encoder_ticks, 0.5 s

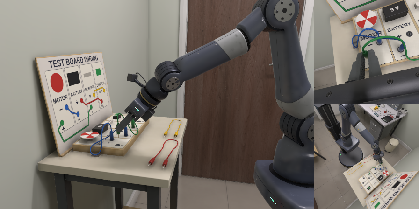R joints -3 29 87 -27 25 38, 642 -13 89, 65 -16 -74, -25 -97 -1, 10. Torso joints 361. Base. Camera 552 686 349, -3 -97 -26, -100 3 1
2015,2375,3043,1739,2338,2484,10,361,0,0,2048

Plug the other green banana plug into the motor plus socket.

2017,2389,3040,1726,2329,2489,0,361,0,0,2048
